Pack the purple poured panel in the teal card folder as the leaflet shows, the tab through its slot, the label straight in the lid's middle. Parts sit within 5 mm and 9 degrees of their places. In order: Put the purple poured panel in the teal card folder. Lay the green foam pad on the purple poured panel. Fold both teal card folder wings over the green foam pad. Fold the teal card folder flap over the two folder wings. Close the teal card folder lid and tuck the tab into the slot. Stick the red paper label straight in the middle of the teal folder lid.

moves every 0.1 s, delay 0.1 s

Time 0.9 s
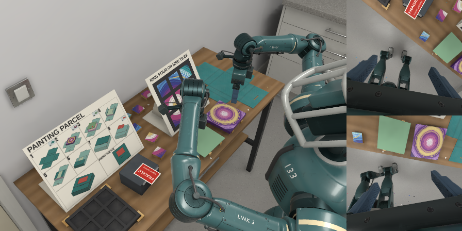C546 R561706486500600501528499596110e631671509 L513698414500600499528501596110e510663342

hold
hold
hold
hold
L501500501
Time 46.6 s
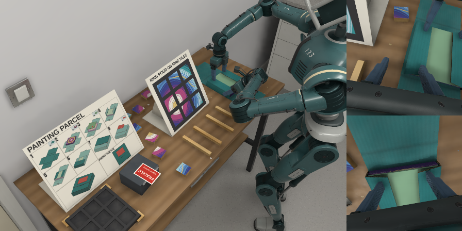C546 R562773596509599492564501577090e619690632 L569772558446576536564508577064e567719472

R508506496 L505500497
R505506499
L500500500
hold
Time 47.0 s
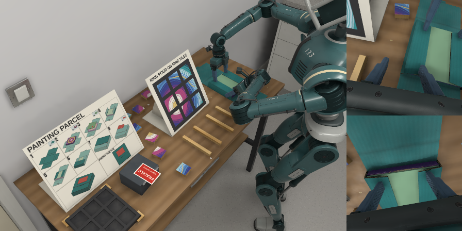C546 R564774594514598487564501577090e618692631 L572773556446576536564508577064e567719471

L499499500
L499494500
L501490499499500499500e496491501
L508493495496501493500
L516499490493503487500
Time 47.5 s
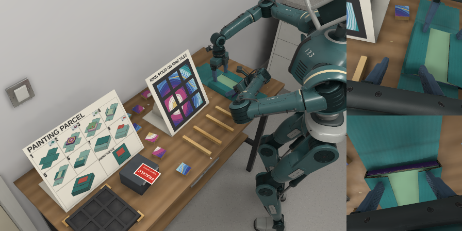C546 R564774594515598487564501577090e618692631 L572770556447576536564508577064e566718471

L521503486492503485500
L523504486491503484525
L525505488490503484500
L527506490490502485500
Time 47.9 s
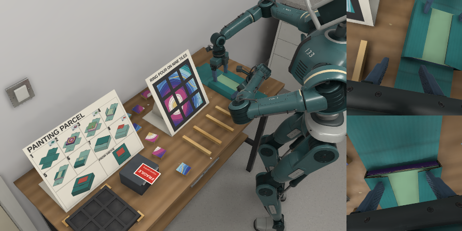C546 R564774594515598487564500577090e618692631 L580770551466590528568503573069e565717469

L529507492489501486500
L530508493487500486500e505503516
L531509494487500486500
L533509494487500487500
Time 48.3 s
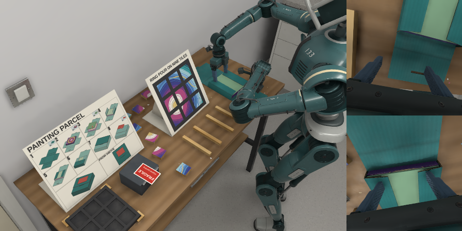C546 R564774594515598487564500577090e618692631 L593773547487598512569500572089e567719473

L534509493487501487500
L531508494488501487500
L528511495490500489500
L524515496492500492500
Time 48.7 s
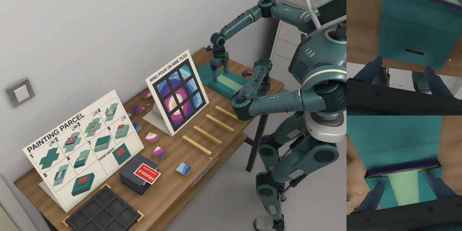C546 R564774594515598487564500577090e618692631 L607777544507600493570500572089e572723480

L514515498495500495500
L504511500
hold
hold
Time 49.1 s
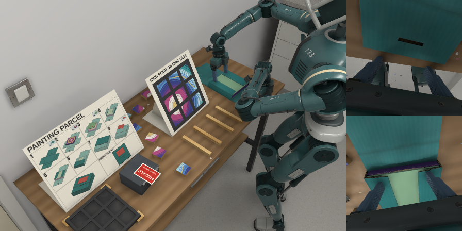C546 R564774594515598487564500577090e618692631 L614783543515598485569500572089e575727483

hold
hold
L494501505500498500500
L489501509499497501500
L490501508
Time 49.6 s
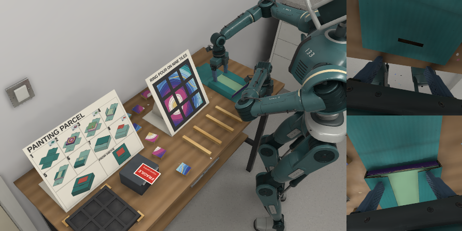C546 R564774594515598487564500577090e618692631 L613783543515598485569501573089e575727483

L495501504500498501500
L495501504501498501500
hold
L495500503503498499500
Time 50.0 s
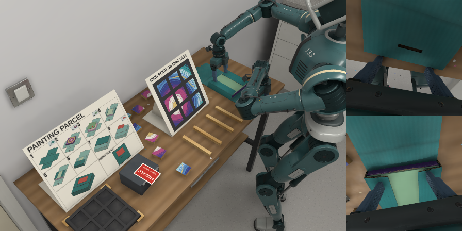C546 R564774594514598487564501577090e618692631 L612783545515598484567502574090e576726484

L495498503506498497500
L495497503509498495500
L494496503510498494500
L494498504507500496500
